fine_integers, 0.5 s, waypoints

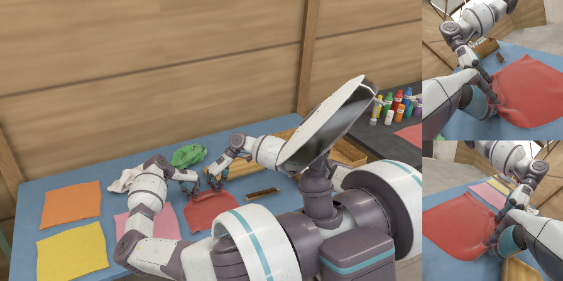R 799 -37 831, 0 6 -100, 0 100 6, 0, tips 20 51 154, 31 64 155, 6 62 154. L 801 89 831, 0 -14 -99, 0 99 -14, 0, tips 20 -49 153, 35 -61 154, 3 -61 155. Base. Camera -342 420 1898, 78 -30 -55, -38 -92 -4
79928,-3695,83091,-3,-31367,-1014,0,2038,5064,15374,3144,6391,15538,640,6219,15441,80090,8881,83108,49,-31339,2179,0,2032,-4927,15305,3490,-6124,15360,302,-6121,15478,0,0,0

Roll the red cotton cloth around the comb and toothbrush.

79934,-3733,83089,-24,-31373,-991,15,2573,8567,13764,2819,3757,14331,680,5107,14873,80089,8924,83107,62,-31340,2156,0,2540,-8270,13711,2822,-4405,14476,664,-4919,14814,-5,2,0
